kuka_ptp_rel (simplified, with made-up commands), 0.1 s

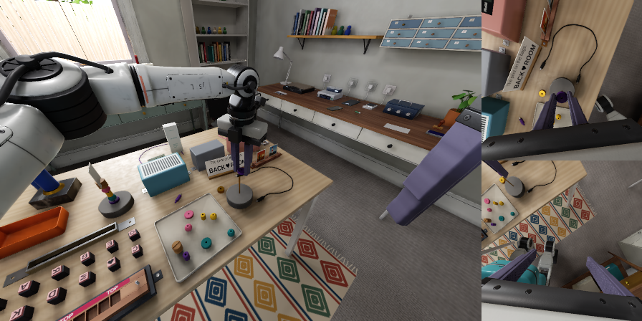R joints -8 132 47 118 -37 94 -128, 287 -237 310, 0 0 -100, 0 -100 0, 128. L joints 108 10 -106 65 -68 86 -152, 544 47 133, 0 0 -100, -41 -91 0, 28. Torso joints 211. Base. Head 6 38. Camera 156 9 473, 78 8 -62, 11 -99 0

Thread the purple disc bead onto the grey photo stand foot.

L: PTP_REL {A1 0.02, A2 0.33, A3 -0.03, A4 0.64, A5 -0.08, A6 -0.16, A7 0.28}
L: GRIP(0.1)
